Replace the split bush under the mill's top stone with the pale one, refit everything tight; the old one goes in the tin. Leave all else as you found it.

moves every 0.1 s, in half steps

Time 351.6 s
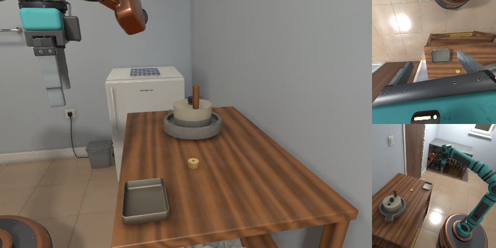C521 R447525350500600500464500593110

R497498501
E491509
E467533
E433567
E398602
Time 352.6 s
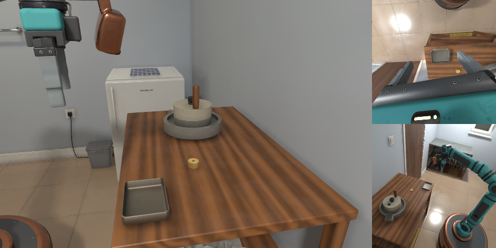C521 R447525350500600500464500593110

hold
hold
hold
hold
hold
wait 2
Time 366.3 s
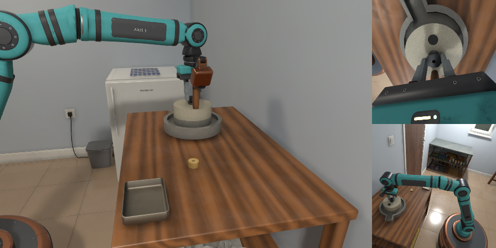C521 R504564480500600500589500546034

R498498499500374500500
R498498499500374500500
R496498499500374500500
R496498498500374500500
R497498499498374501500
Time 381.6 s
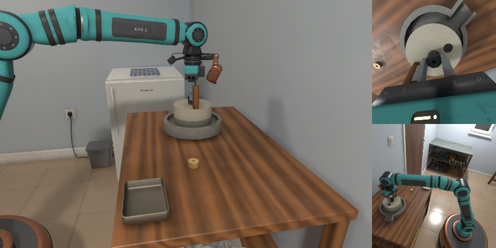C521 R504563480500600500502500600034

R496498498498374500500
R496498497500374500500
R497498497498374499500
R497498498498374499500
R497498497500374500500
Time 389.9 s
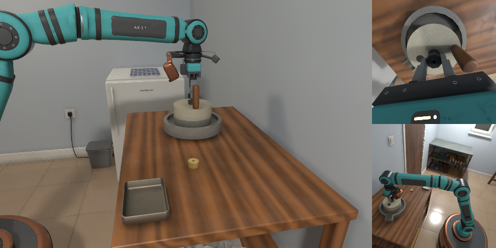C521 R504560480500600500510500400034

R458448498500512500500
R426470497500522500500
R400498497500530500500
R388524496500536500500
R390536496500540500500
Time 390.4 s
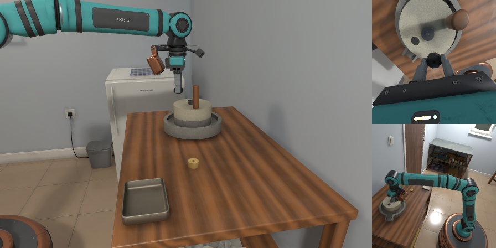C521 R490555480500600500495500400034

R400548498500542500500
R407558497500542500500
R416568497502540500500
R424580496502540501500
R440594498501538502500
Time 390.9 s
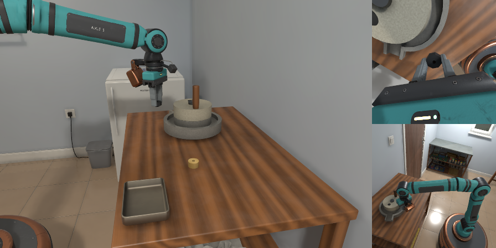C521 R468570479501600500461500408034

R454602500501534502500
R470592499500526500500
R483574498502518499500
R493548497
R499530498
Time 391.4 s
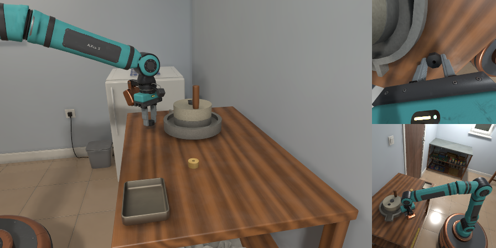C521 R461590479500600500444500417034

R499516498
R499512498
R499508498
hold
hold
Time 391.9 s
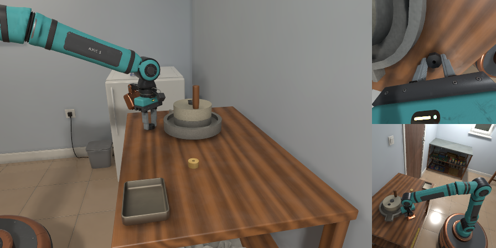C521 R461593479500600500444500417034

R499500498500500500514
hold
hold
hold
R499494498
R499480498
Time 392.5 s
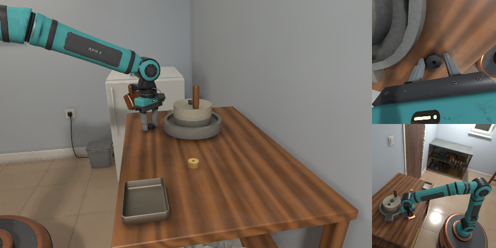C521 R461593479500600500444500417048

R499462498
R504430499
R512406499500502500500
R526390499500510500500
R540392499500522500500
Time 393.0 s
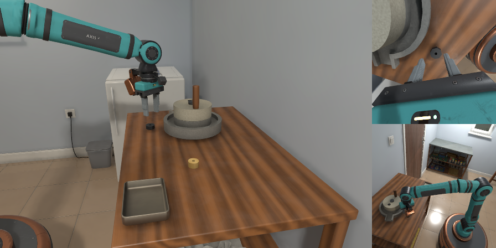C521 R464575479500600500442500419048

R560404499500548500500
R574420502500572500500
R581438501500592500500
R582452501500598500500
R582464499500600500500
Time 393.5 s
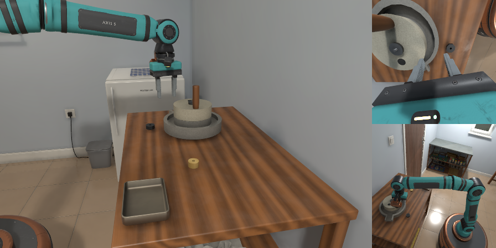C521 R481560480500600500406500466048

R583472500500600500500
R589480500500600500500
R593488501500598498500
R584512500500584498500
R565536499500568498500
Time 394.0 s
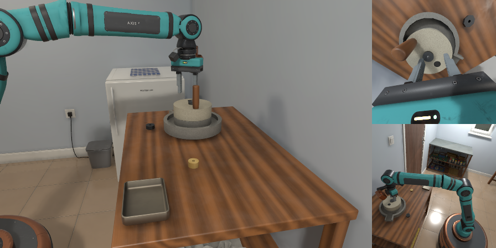C521 R500558480500600500407500537048

R538554500499540498500
R517556499499518498500
R502538499
hold
R497502499
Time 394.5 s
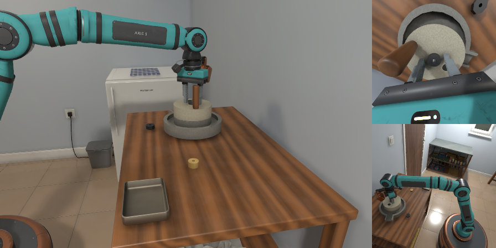C521 R504567480500600500413500549048

hold
hold
R499498498500500500460
R499498498500500500460
R499496498500500500462
hold
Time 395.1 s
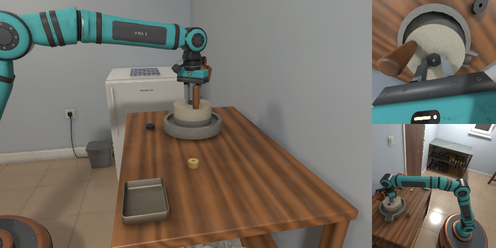C521 R504567480500600500413500549033

R497490499
R497480499
R497464499
R499452498
R489440504500506500500
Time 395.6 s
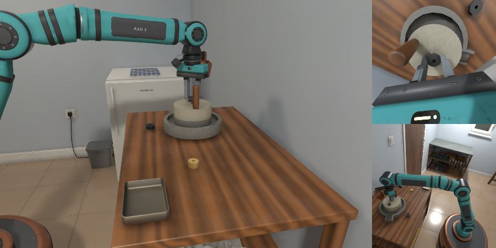C521 R504561480500600500413500549033

R470430512500514500500
R442442524500524500500
R417472533500534500500
R406508540500540500500
R405532540500544500500
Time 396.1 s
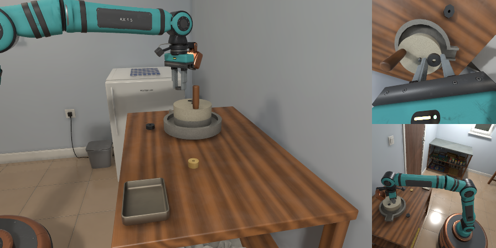C521 R489555486500600499426501567033

R412544538501544502500
R413552537501544501500
R417566536501540501500
R421580533500538500500
R433596527501528498500
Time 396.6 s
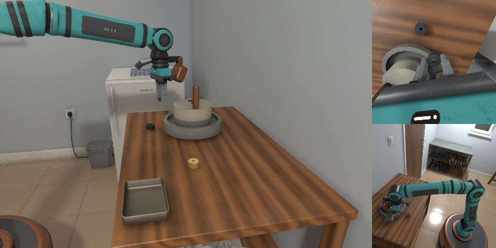C521 R471570495500600499451500587033

R448608520501516498500
R464604512
R479592505
R490566502
R496540500
